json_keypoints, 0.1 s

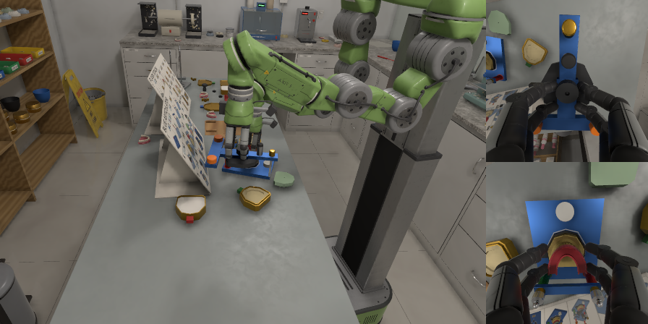R 457 -147 80, 0 0 -100, 48 88 0, 56, tips 19 -36 147, 18 36 147, -18 38 147, -18 -37 147. L 609 184 282, 0 0 -100, 35 94 0, 25, tips 18 21 146, 18 -21 145, -18 -21 145, -18 20 145. Base. Camera 811 875 710, -26 -80 -54, -96 27 5
{"right": {"points": [457.1, -147.4, 199.7, 438.8, -180.4, 79.7, 475.3, -114.0, 79.8], "thumb": [18.5, -36.0, 146.9], "index": [18.4, 35.8, 146.6], "middle": [-18.4, 37.6, 146.7], "ring": [-18.4, -37.2, 146.7]}, "left": {"points": [609.1, 183.7, 402.0, 617.2, 205.0, 282.0, 601.5, 162.4, 282.0], "thumb": [18.4, 20.7, 145.6], "index": [18.4, -20.7, 145.1], "middle": [-18.4, -20.9, 145.4], "ring": [-18.4, 20.5, 145.2]}, "base": [0.0, 0.0, 0.000]}

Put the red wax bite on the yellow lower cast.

{"right": {"points": [456.8, -147.0, 196.0, 438.4, -180.1, 76.0, 475.1, -113.5, 76.1], "thumb": [18.5, -36.2, 147.0], "index": [18.4, 36.3, 147.0], "middle": [-18.4, 19.6, 143.7], "ring": [-18.4, -20.2, 143.7]}, "left": {"points": [608.8, 183.4, 403.1, 614.5, 198.0, 283.1, 603.8, 169.1, 283.0], "thumb": [18.4, -2.7, 135.1], "index": [18.4, 15.0, 125.3], "middle": [-18.4, 13.1, 129.4], "ring": [-17.4, -14.4, 126.3]}, "base": [0.1, 0.2, 0.000]}
